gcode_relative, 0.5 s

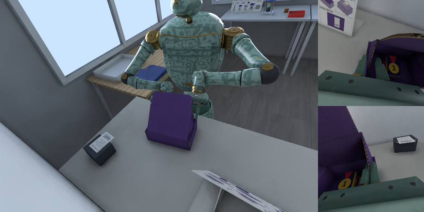R 517 -106 890, 99 -1 -17, -1 -100 0, 2. L 510 112 912, 81 -2 -59, -4 -100 -1, 25. Base. Camera 1076 256 1508, -66 -38 -65, -37 91 -15

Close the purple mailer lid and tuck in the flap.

T1 G91 G1 X-0.4 Y0.1 Z0.5 A0.0 B0.0 C0.0 S0.0
T2 G91 G1 X-26.3 Y23.1 Z35.4 A1.7 B15.7 C-8.5 S39.2
